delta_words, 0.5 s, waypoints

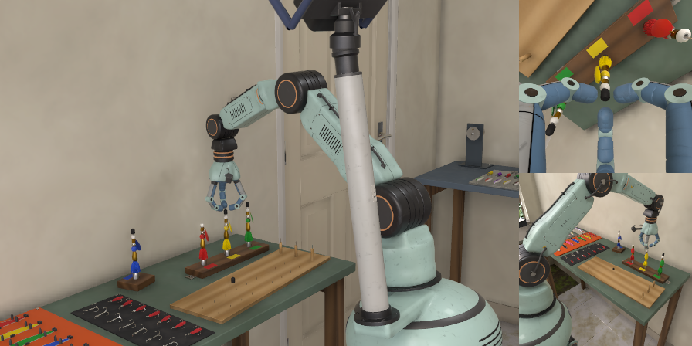R -113 516 1840, 0 100 -1, -95 0 31, 21, tips 0 -18 132, 16 9 133, -16 9 132. Base. Camera 679, -1 22 98, 100 2 0

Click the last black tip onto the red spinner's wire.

R right 13 down 8 near 96 ccw 8t500499501i500500500m499500500 B500500500
